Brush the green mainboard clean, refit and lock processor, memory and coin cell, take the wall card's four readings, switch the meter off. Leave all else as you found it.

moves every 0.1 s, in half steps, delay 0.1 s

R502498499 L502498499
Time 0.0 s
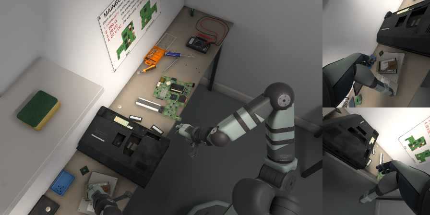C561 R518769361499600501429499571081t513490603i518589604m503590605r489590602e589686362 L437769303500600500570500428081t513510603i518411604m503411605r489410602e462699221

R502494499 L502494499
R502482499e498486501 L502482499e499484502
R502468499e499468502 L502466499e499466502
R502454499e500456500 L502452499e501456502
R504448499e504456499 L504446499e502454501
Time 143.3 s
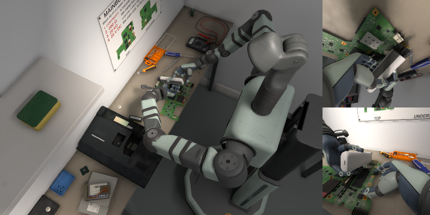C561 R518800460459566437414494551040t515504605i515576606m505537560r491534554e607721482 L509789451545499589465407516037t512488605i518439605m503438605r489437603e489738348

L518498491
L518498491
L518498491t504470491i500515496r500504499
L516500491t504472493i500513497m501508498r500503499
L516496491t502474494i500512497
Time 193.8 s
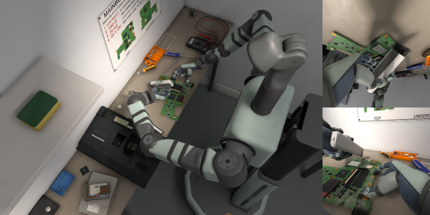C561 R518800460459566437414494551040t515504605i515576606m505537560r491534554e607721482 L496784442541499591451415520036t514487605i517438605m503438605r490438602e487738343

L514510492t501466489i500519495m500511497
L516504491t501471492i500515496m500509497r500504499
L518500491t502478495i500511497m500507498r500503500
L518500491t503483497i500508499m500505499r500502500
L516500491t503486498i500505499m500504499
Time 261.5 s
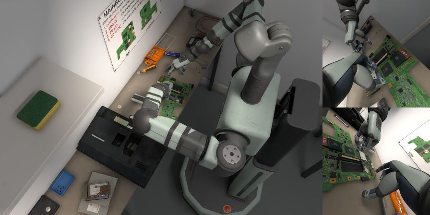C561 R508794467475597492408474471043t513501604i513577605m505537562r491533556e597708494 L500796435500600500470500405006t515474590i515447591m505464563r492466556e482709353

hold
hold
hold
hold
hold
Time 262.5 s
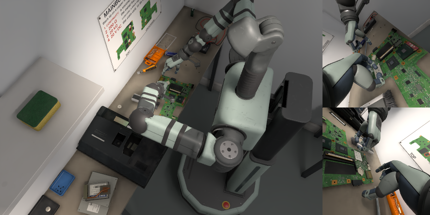C561 R503794467475596491409474468043t513502604i513577605m505537562r491533556e587708500 L496796435500600500473500404006t515474590i515447591m505464563r492466556e479708354

hold
Rt500499500i500501500
Rt500495500i500505500
Rt500491500i500509500
Rt500490499i500510499
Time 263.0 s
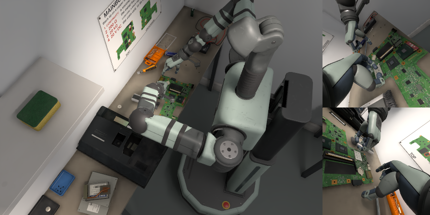C561 R503794467475596491409474468047t513499604i512581605m505537562r491533556e587708500 L496796435500600500473500404006t515474590i515447591m505464563r492466556e479708354

Rt500493499
hold
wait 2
R512492505488512485500t500501500i500498500 L513492494516498506500
R523488515472524466500t500504501i500495501 L524484489532492512500
R529482523459538449500t500507501i500493498 L532476466544476511500
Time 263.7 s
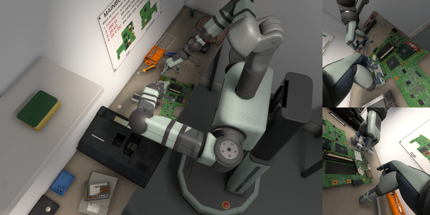C561 R504793467479597488407476471059t513490603i512587605m505537562r491533556e586706500 L497795435499600504473503404006t515474590i515447591m505464563r492466556e479709352

R535482530452550438500t500509497i500492493 L530470440551460503500
R535482536453560432500t500511491i500492489e480454489 L511470418544444494500
R531484537458566428500t500511488i500492487e477468490 L488474408534436487500e497570379
R522488537465572431500t500510489i500492492e467474492 L476482419521444486500e504558400
R516490537472576433500t500510494i501491496 L477490438510456491500e509542431
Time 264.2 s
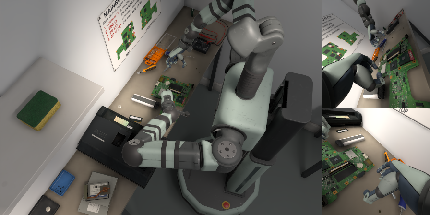C561 R513789475515586451405527518037t513505597i513572596m505537562r491533556e581693497 L500788421489592538511539409006t515474590i515447591m505464563r492466556e473720325

R510492537477578436500t501511497i502490499 L487494466503476495500
R507494535481580437500t501509499i501495500 L496500486501492498500
R502496532487584437500t501504499i501495500
R497496528492584440500i500496500 L501500498
R492498525499586440500
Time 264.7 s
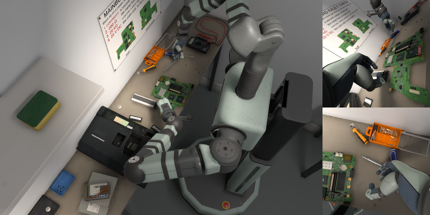C561 R516787483511563423466575556018t514518591i514561592m505537562r491533556e570688495 L497786413486591540532542415006t515474590i515447591m505464563r492466556e475726316

R492498523503588443500t500501500
R489500520508590444500t500504500
R488502518512588445500t500502500i501497499
R489504511515588446500t501509497i502490496m500500498r500501498
R487504506519590447500t500501500i500501500m499500500r500501500
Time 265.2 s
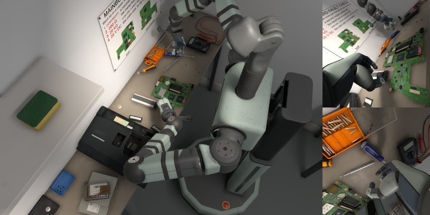C561 R512787490481566428552569550014t514520590i514557591m505537562r491533556e554689491 L497786413486591540531542415006t515474590i515447591m505464563r492466556e474726316

R487506499521588449500i499503501
R488506493524588450500m500500501r500500501
R490508486526588452500
R491510482528588451500
R490512472530588449500
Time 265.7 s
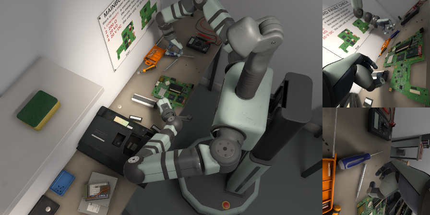C561 R508790491472589464596528495012t514522590i514557591m505537562r491534555e540695486 L496786413486591540531542415006t515474590i515447591m505464563r492466556e474726316

R491512465530582451500
R493510467525568460500e453526465
R495508474519552470500
R501502487510528483500
R503500495
